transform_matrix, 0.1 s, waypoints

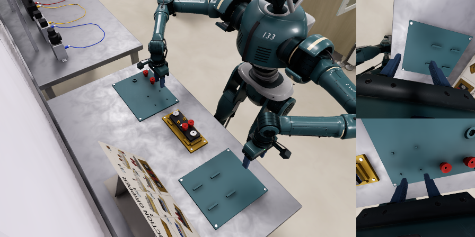R 415 -269 88, -1 1 -100, -2 -100 -1, 40. L 397 333 167, 0 0 -100, 100 -2 0, 69. Base. Camera 911 584 1035, -36 -51 -78, -82 58 0
right matrix: 1.000 -0.019 -0.007 0.415 -0.018 -1.000 0.007 -0.269 -0.007 -0.007 -1.000 0.088; gripper: 0.040
left matrix: 0.017 1.000 -0.004 0.397 1.000 -0.017 0.001 0.333 0.001 -0.004 -1.000 0.167; gripper: 0.069
base: 0.000 0.000 0.000

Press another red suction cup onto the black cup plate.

right matrix: 1.000 -0.012 -0.002 0.409 -0.012 -1.000 0.004 -0.345 -0.002 -0.004 -1.000 0.079; gripper: 0.043
left matrix: 0.010 1.000 -0.001 0.396 1.000 -0.010 -0.006 0.333 -0.006 -0.001 -1.000 0.166
base: 0.000 0.001 0.000
